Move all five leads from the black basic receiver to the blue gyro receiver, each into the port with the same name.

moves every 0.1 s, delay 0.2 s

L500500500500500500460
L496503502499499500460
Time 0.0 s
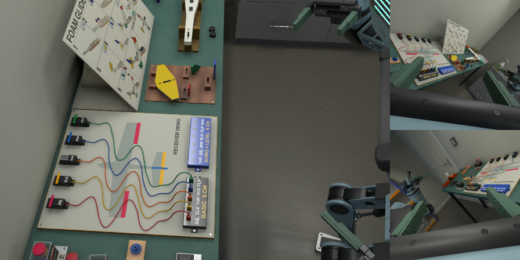C554 R575661441438510422430539560110e639719514 L540652306444512582573461556110e582722259

L490507506498498499460
L482513512497496498460
L473519518495494497460
L469524523493491496460
L468527525491489495467
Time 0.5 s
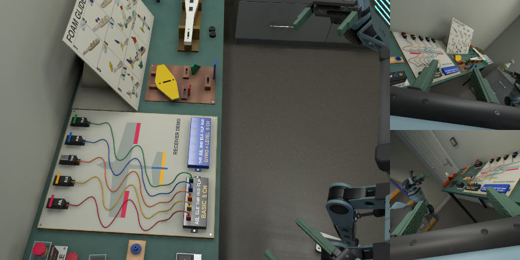C554 R575661441438510422430539560110e639719514 L532658311440518578569462562047e583723259

L470528526489488495500
L474528527489487495500e499478488
L478526526490487495500e496470487
L481524525490488495500
L485521523491490495500e497446482
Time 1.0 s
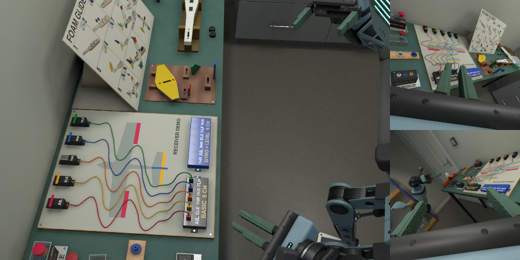C554 R575661441438510422430539560110e639719514 L518671324428535560552469580014e584716255

L491515517494492497500e499448487
L494512511496494497500e495466496
L495510509496495498500e486486506
L494510509496495498500e478504513
L493513513495494497500e466518525
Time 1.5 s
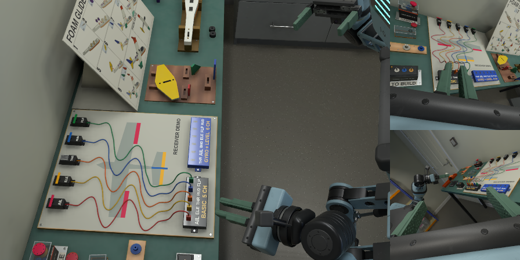C554 R575661441438510422430539560110e639719514 L511681333423548542536478591014e580693249

L491520521493491496500
L490525530491488495500
L491529536489487494500
L494530538489488495500e458505557
L497530539491490495500e468492546
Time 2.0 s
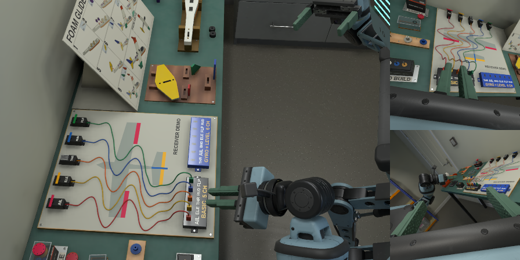C554 R575661441438510422430539560110e639719514 L507693346422559520517490598014e556703272

L499527537493492496500e475486537
L500524532e483487527
L501519526499499499500e489489518
L501513519e493492512
L501508512e497497508
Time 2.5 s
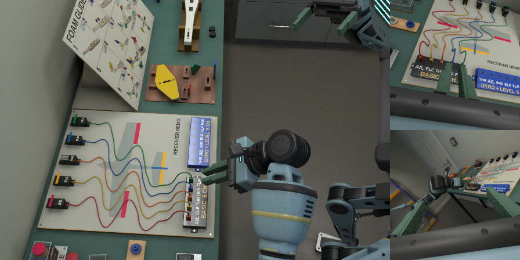C554 R575661441438510422430539560110e639719514 L506706365423564504505500600014e544698290

Le499499503
L501502501
hold
hold
L495506500e501496497
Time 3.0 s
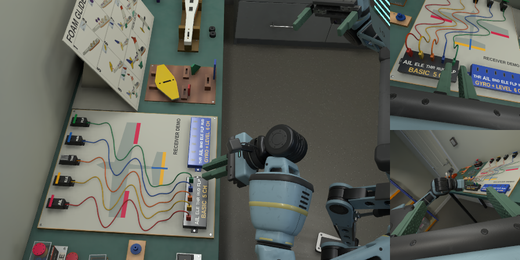C554 R575661441438510422430539560110e639719514 L506708368423564504505500600014e543697292

L489513501499500500500e501494495
L484517501e501498496
L482519500
L484515500
L489509500
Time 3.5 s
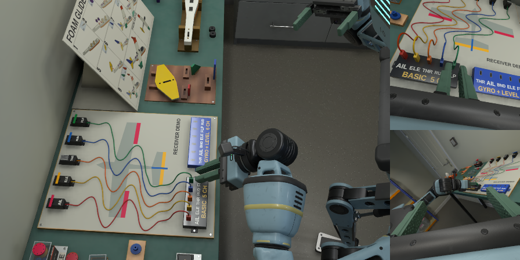C554 R575661441438510422430539560110e639719514 L500715368423564504505501600014e543696291

L495504501
hold
hold
L500500500500500500486
hold
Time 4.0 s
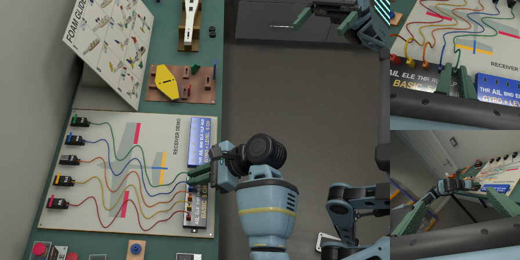C554 R575661441438510422430539560110e639719514 L497718368423564504506501600014e543697291

hold
hold
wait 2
L501493500
L501485501
L501476502
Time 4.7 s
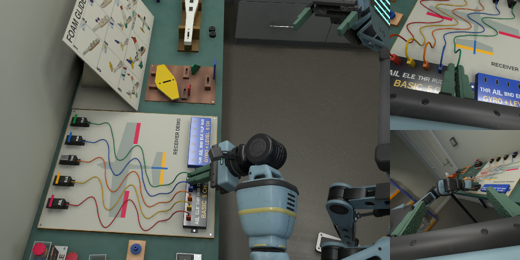C554 R575661441438510422430539560110e639719514 L497718368423564503505501600004e543697291

L501475506
L501480517e491485519
L503488530e488479528
L505494541e488473535
L506498548e490470542
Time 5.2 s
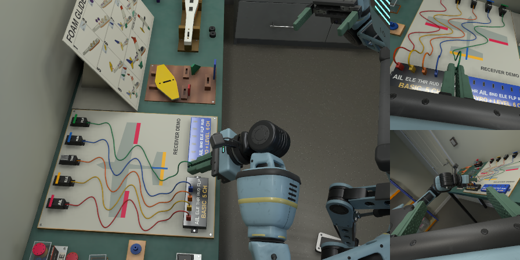C554 R575661440438510422430539560110e639719514 L497707373423564504505501600004e539689299

L506499550e492477545
L506501549500501499500e496480547
L505504545e499487544
L503506539
L501515527
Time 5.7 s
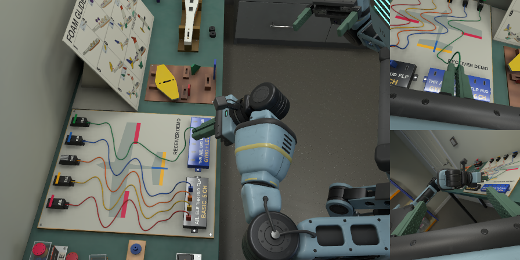C554 R575661441438510422430539560110e639719514 L500706399423564504506501600004e536677323

L497517516
L496517506
L498514502
L499508500
hold
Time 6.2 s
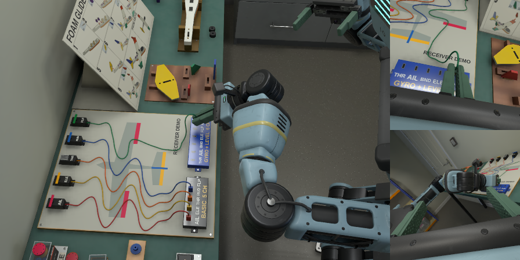C554 R575661441438510422430539560110e639719514 L499713409423564504506501600004e536682330

hold
L499501499
L498502499
L499505499
L500507499500499499500
L500511500500499498500
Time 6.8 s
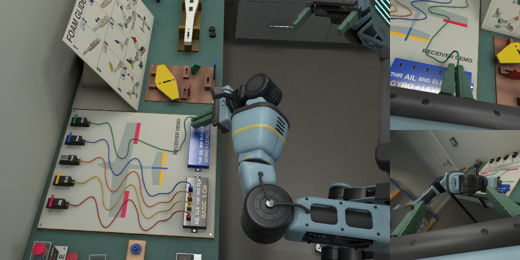C554 R575661441438510422430539560110e639719514 L499715409423564504506501600004e536682330

L500514500500500497500
L501515500500500497500
L501519500499500495500
L501522500
hold
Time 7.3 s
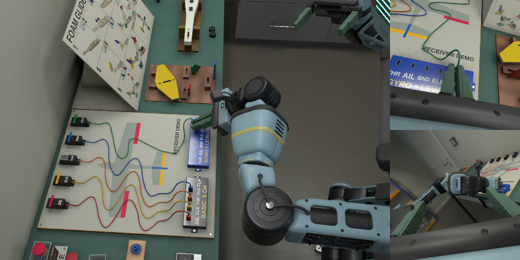C554 R575661440438510422430539560110e639719514 L499717409424564504505500600004e536684330

L501517500499501495500
L500511500499501496500
L500504500499500498500
L500499500499500499500
L500498500500500500500
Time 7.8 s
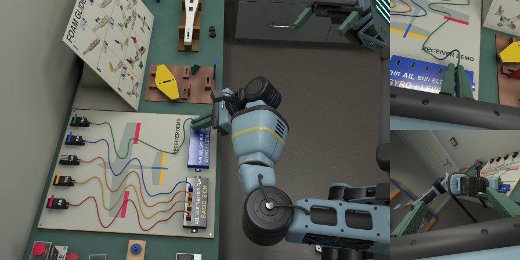C554 R575661440438510422430539560110e639719514 L499717409423564504506500600004e536684330

hold
hold
L500499500
L500500500500500500510
hold
hold
